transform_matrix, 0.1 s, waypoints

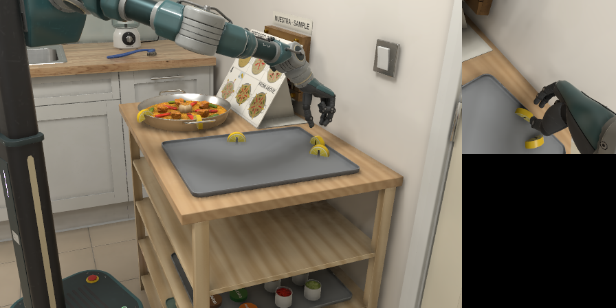R 574 -541 75, -5 -16 -99, 96 -29 0, 26, tips 15 26 124, 24 67 125, 6 68 125, -10 40 66, -21 39 60. Base. Camera -540 -1327 519, 64 66 -38, 72 -69 1
matrix: 0.281 0.958 -0.051 0.574 0.945 -0.286 -0.161 -0.541 -0.169 -0.003 -0.986 0.075; gripper: 0.026; thumb: 0.015 0.026 0.124; index: 0.024 0.067 0.125; middle: 0.006 0.068 0.125; ring: -0.010 0.040 0.066; little: -0.021 0.039 0.060
base: 0.000 0.000 0.000

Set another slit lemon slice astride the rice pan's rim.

matrix: 0.279 0.959 -0.047 0.572 0.946 -0.283 -0.157 -0.548 -0.164 -0.001 -0.986 0.038; gripper: 0.022; thumb: 0.015 0.029 0.124; index: 0.024 0.066 0.125; middle: 0.006 0.066 0.124; ring: -0.010 0.040 0.067
base: 0.000 -0.001 0.000
